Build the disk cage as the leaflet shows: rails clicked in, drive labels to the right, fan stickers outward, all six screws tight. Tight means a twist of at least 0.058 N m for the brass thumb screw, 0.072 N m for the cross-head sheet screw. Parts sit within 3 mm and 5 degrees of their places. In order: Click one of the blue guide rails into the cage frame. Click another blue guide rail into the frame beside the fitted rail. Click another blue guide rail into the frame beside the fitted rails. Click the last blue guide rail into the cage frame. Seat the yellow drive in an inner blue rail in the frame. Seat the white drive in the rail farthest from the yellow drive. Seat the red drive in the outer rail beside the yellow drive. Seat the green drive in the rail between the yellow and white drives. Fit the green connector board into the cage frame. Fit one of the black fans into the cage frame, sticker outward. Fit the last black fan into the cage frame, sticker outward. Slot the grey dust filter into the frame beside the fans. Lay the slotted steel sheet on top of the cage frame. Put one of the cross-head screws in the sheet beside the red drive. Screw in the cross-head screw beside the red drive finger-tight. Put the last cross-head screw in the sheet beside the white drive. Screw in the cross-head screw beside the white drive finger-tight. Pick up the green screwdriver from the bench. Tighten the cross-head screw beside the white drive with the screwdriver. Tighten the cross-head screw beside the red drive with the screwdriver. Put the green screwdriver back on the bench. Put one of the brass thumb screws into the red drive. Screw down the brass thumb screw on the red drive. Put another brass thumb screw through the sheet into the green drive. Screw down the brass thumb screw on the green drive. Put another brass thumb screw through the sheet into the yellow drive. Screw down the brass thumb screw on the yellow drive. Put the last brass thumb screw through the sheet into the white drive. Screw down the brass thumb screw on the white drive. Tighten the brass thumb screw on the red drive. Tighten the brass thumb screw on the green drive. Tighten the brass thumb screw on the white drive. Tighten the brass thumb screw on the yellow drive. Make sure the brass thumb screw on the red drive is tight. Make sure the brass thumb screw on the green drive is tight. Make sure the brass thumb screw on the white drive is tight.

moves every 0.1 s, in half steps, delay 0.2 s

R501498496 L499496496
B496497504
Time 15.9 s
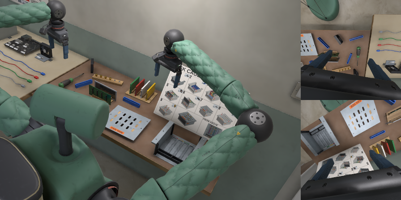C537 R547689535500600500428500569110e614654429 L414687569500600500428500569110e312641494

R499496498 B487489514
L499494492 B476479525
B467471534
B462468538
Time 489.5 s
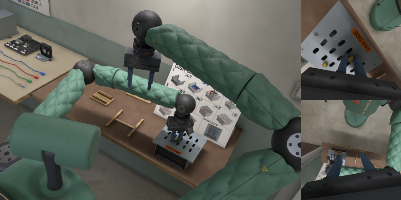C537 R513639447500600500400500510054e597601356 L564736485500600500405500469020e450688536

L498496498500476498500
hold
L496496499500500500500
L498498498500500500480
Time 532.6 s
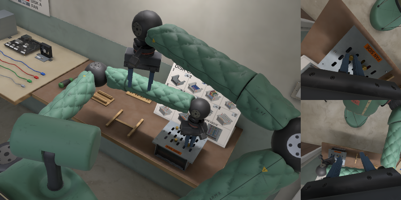C537 R513639447500600500400500510054e597601356 L578734477500600500400500499013e465686530

hold
L498498498
L498500498
L498502498
hold
L498500498
hold
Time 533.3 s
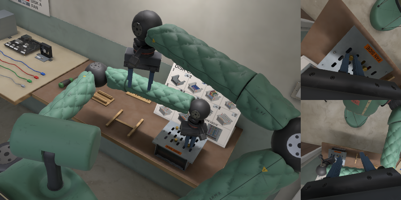C537 R513639447500600500400500510054e597601356 L578735476500600500400500499013e465687530

hold
L498498498
hold
hold
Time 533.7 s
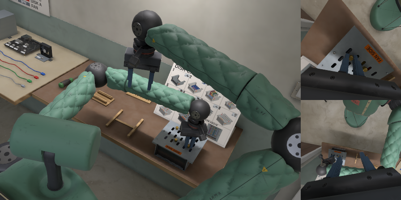C537 R513639447500600500400500510054e597601356 L578735476500600500400500499013e465687530

L498498500
L498500500
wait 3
L498500498500546498500
L498500498500592498500e502520502
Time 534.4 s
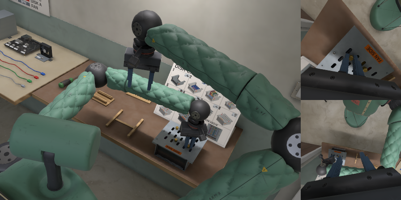C537 R513639447500600500400500510054e597601357 L578735476500600500400500499013e465687530

L498500498500606500500
L500500498500610500500
L500500498500608500500e508520499
L498500498500608500500
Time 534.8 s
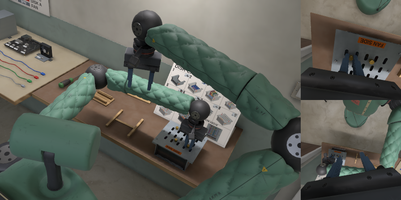C537 R513639447500600500400500510054e597601357 L579735476500600500427500568013e466691530

L498500498500612498500
L498500498500608498500e500518502
L498500498500610500500
L497500496500610500500
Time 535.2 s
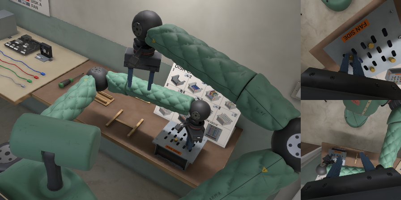C537 R513639447500600500400500510054e597601357 L579735476500600500500500600013e466693530

L498500498500608500500e504518499
L496500499500608498500
L496500499500610498500
L496500499500610500500e504514499
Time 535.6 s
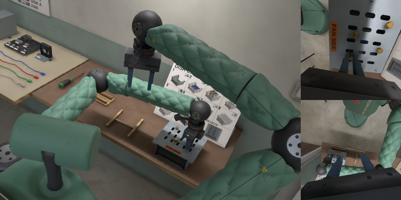C537 R513639447500600500400500510054e597601356 L578736476500600500575500566013e467695530

L496500499500608500500
L496500499500608500500
L496498499500608500500e502512500
L496500499500610500500
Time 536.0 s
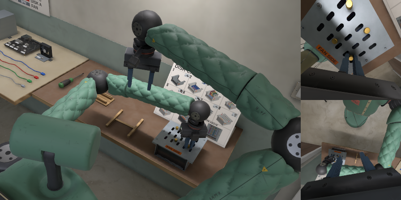C537 R513639447500600500400500510054e597601356 L578736476500600501599500489013e467698530

L496500501498610498500
L496498501498608498500e502514500
L496500501500606500500
L498500500500606500500
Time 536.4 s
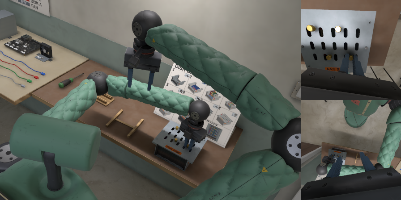C537 R513639447500600500400500510054e597601356 L578735476500600500558500418013e466699531

L498498500500602500500e502512500
L498498500500568500500
L498500500500526498500
hold
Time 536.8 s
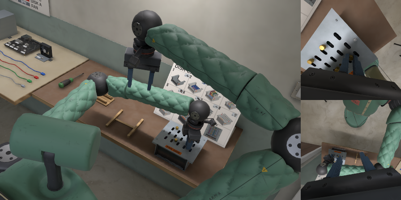C537 R513639447500600500400500510054e597601357 L578736476500600500493500400013e467700531

hold
L498498498500498500510
L498498498500498500507
hold
hold
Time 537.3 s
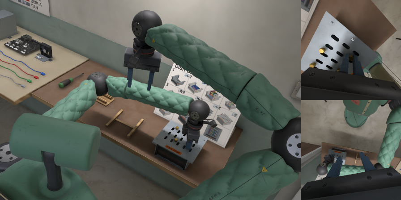C537 R513639447500600500400500510054e597601357 L578736476500600500491500400016e467700531

L496496501500494500500
L496496499500458500500
L498496498500416500500
L498496498500396500500e500498500
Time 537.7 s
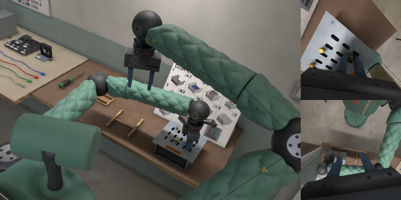C537 R513639447500600500400500510054e597601356 L578736476500600500497500400020e467700531

L498498498500392500500
L498496498500392500500
L498498498500390500500e500498500
L498498498502390500500
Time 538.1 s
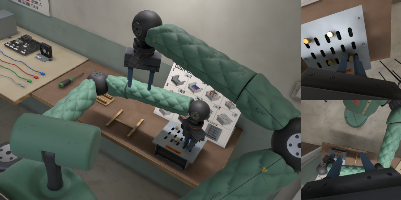C537 R513639447500600500400500510054e597601356 L578736476500600500568500426020e467699531

L498496498502392500500
L500496498500392500500e500500500
L500496500500394500500
L498496500500394500500e500498500
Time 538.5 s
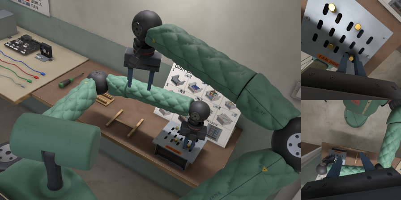C537 R513639447500600500400500510054e597601356 L578736476500600500600500502020e467697530

L498496500500392500500
L498496500500392500500e498492500
L498498500500390500500
L498496500500392500500
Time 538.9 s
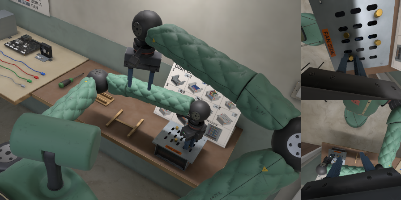C537 R513639447500600500400500510054e597601357 L578736476499600500567500574020e467694530

L498496500500392500500
L498498500500394500500e498494500
L498498500500392500500
L496496501500392500500
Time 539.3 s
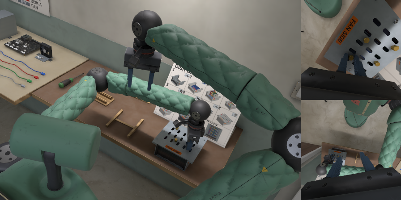C537 R513639447500600500400500510054e597601356 L579736476499600500490500600020e466693530

L496496501500394498500e498494500
L496496501500392498500
L496496499500392500500e502488498
L496498499500392500500
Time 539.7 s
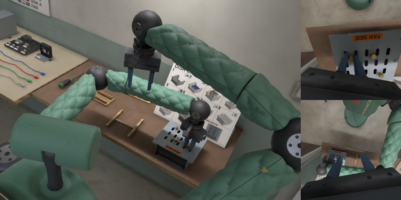C537 R513639447500600500400500510054e597601357 L578735476500600500420500560020e465690530

L498496498500392500500
L496496499500394500500e502490498
L496496501500398500500
L496496501500434500500
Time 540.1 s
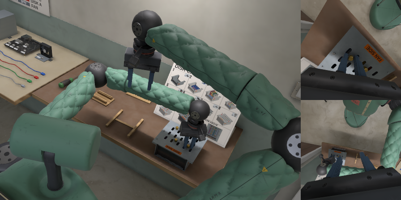C537 R513639447500600500400500510054e597601356 L578736476500600500402500481020e465686530

hold
L498498498500496500500
hold
hold
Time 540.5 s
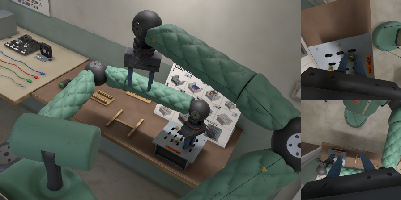C537 R513639447500600500400500510054e597601356 L578735476500600500417500445020e464685530

L498496498500500498480
hold
hold
hold
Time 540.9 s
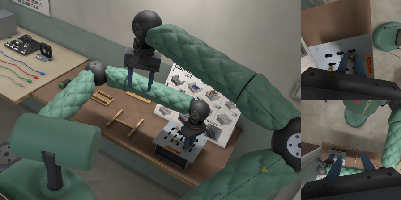C537 R513639447500600500400500510054e597601356 L578735476500600500417500444013e464685530

L498496500500506500500
L498496500500542500500
L498498500500584500500e504520501
L498498500502602500500
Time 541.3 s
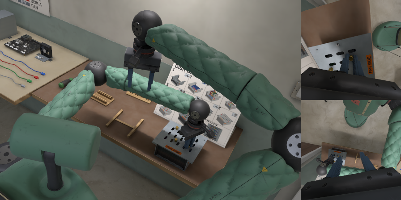C537 R513639447500600500400500510054e597601356 L578735476500600499410500457013e464686530

L498498498502610500500
L500498498500610500500e508518499
L500496498500606500500
L498496498500606500500
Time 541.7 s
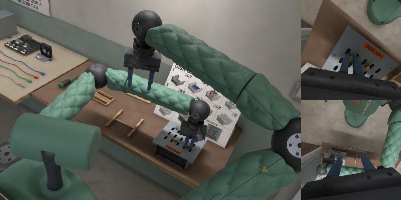C537 R513639447500600500400500510054e597601357 L578735476500600500407500536013e465689530

L498496498500608500500e502522502
L498498498500606498500
L498498498500608500500e506516499
L498496498500610500500
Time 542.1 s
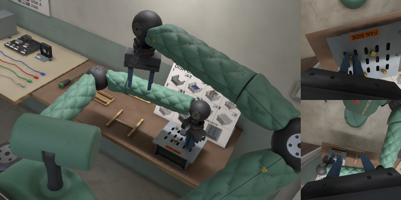C537 R513639447500600500400500510054e597601356 L578736476500600500463500593013e466692530

L498496498500606500500
L498496498500608500500e506520499
L498498498500608500500
L496498499500610498500e504516499
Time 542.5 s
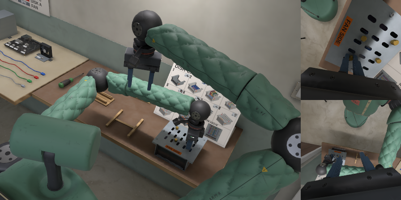C537 R513639447500600500400500510054e597601356 L578735476499600500543500590013e467695530

L496496499500608498500
L496496499500610500500e502510500
L496496499500608500500
L496496499500606500500
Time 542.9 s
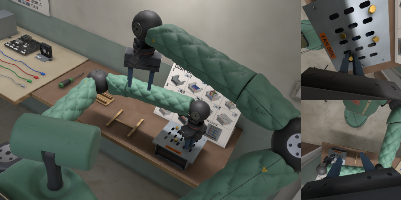C537 R513639447500600500400500510054e597601356 L578736476500600500596500528013e467696530

L496496499500608500500e502512500
L496496499500608500500
L496496499500610500500
L496496499500608498500e502512500
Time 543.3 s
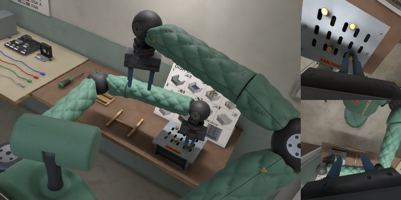C537 R513639447500600500400500510054e597601356 L578736476500600500586501448013e467698531

L496496501500610498500
L496496501500610500500
L498496500500604500500e502510500
L498496498500566500500
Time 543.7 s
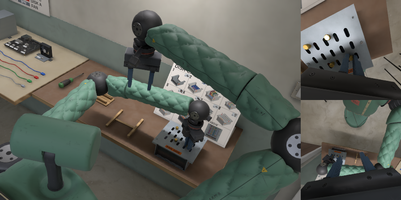C537 R513639447500600500400500510054e597601356 L578736476500600500519500402013e467700531

L498496498500522500500
hold
hold
L496496501500500500510
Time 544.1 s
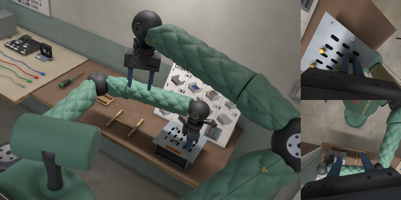C537 R513639447500600500400500510054e597601356 L578736476500600500490500401013e467700531

L496496501500500500507
hold
L498498498
L498498498500478500500
L498498498500436500500
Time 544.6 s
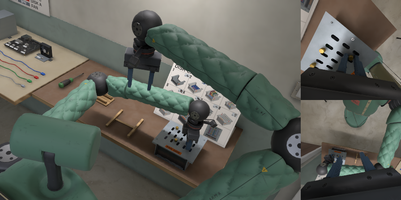C537 R513639447500600500400500510054e597601356 L578735476500600500489500401020e467700531

L498496498500404498500
L498496498500392498500e500498500
L498496498500390500500
L498496498500394500500
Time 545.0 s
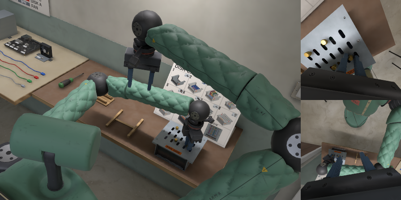C537 R513639447500600500400500510054e597601357 L578736476500600500542500409020e466699531

L498500498500394500500e506498497
L498498498500394500500
L498496498500392500500
L498496498500390500500e500498500
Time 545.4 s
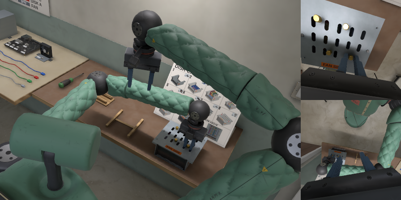C537 R513639447500600500400500510054e597601356 L578736476500600500595500469020e467698531

L498496500500390500500
L500496500500390500500e500496500
L500498500500394500500
L498496500500392500500e504494497
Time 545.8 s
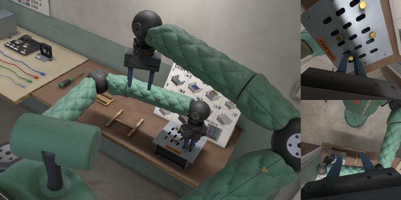C537 R513639447500600500400500510054e597601356 L578736476500600500587500549020e467696530

L498498500500392500500
L498496500500394500500
L498496500500390500500e500494500
L496496501500392500500
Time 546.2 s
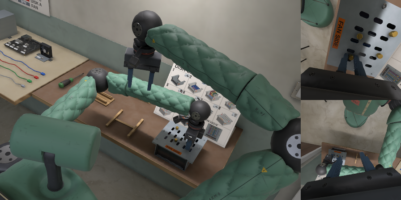C537 R513639447500600500400500510054e597601356 L579736476499600500522500598020e467694530

L496496501500390498500e498492500
L496498501500394498500
L498496500500394500500
L498498500500390500500e502490498
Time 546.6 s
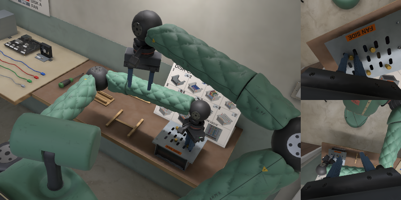C537 R513639447500600500400500510054e597601357 L578735476500600500443500582020e465691530

L496498501500392500500
L494496501500392500500
L496496499500392500500e498494500
L496496499500390498500
